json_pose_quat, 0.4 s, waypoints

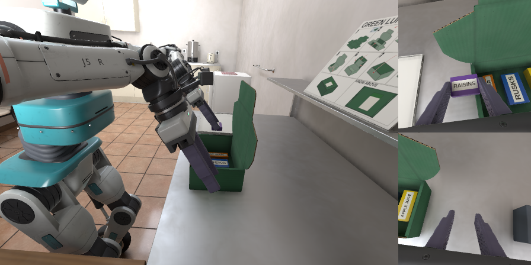R 503 -255 140, 50 1 -86, 2 -100 1, 44. L 524 144 120, 60 2 -80, 2 -100 -1, 59. Camera 479 -612 398, -2 92 -39, 100 5 5
{"right": {"position": [0.503, -0.255, 0.140], "rotation": [0.001, -0.965, -0.012, -0.261], "gripper": 0.044}, "left": {"position": [0.524, 0.144, 0.120], "rotation": [0.008, -0.948, -0.010, -0.319], "gripper": 0.059}}

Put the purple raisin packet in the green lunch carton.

{"left": {"position": [0.527, 0.027, 0.109], "rotation": [0.005, -0.948, -0.010, -0.319], "gripper": 0.051}}
